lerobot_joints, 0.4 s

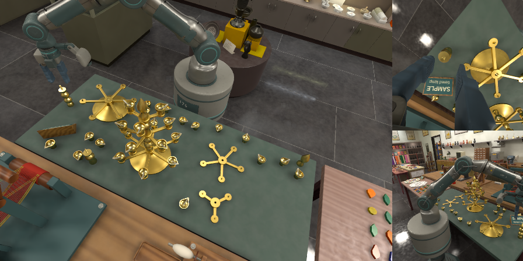R joints 42 44 71 1 65 -79, 526 -446 173, -1 2 -100, -60 80 2, 49. Torso joints 158. Base. Camera 869 425 878, -53 -26 -81, -54 83 9
{"j1.pos": 42.2, "j2.pos": 44.1, "j3.pos": 71.1, "j4.pos": 0.5, "j5.pos": 65.4, "j6.pos": -79.1, "grip.pos": 54, "t1.pos": 158.4, "forward.pos": 0.0, "left.pos": 0.0, "turn_left.pos": 0.0}

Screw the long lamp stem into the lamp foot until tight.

{"j1.pos": 42.6, "j2.pos": 46.5, "j3.pos": 68.7, "j4.pos": 0.4, "j5.pos": 64.4, "j6.pos": -79.4, "grip.pos": 54, "t1.pos": 158.4, "forward.pos": 0.2, "left.pos": 0.2, "turn_left.pos": 0.0}
